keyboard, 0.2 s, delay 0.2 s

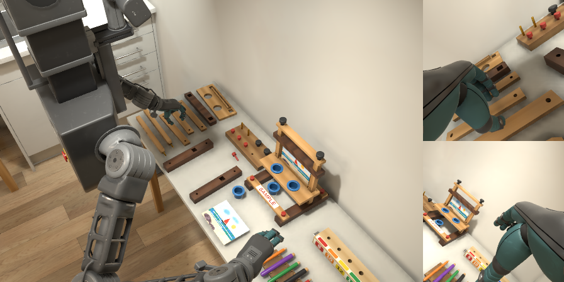R 95 994 511, 26 91 32, 57 -41 71, 96, tips 15 -12 123, 21 106 124, 4 106 125, -13 107 122. L -202 1294 1328, 12 99 6, -85 13 -51, 36, tips 15 -22 124, 24 -73 125, 6 -73 125, -10 -40 66. Base. Camera 1366, -2 73 68, 100 3 0

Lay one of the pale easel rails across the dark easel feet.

L> a1 f7 w1 z4
